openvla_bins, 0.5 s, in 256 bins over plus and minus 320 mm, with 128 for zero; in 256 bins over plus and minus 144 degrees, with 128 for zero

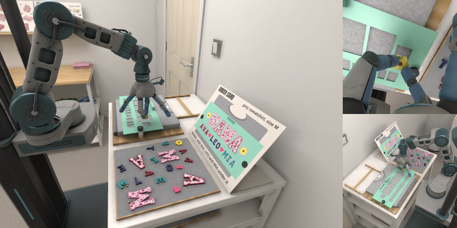R -123 -3 821, -2 88 48, -16 47 -87, 12, tips 0 -15 158, 112 0 148, 0 16 158, -112 0 148. Base. Camera 507, 2 -87 -49

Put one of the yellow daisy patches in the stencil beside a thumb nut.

112 100 177 129 119 123 0 128 128 128 128 128 128 128 128 128 128 128 128 128 128 128
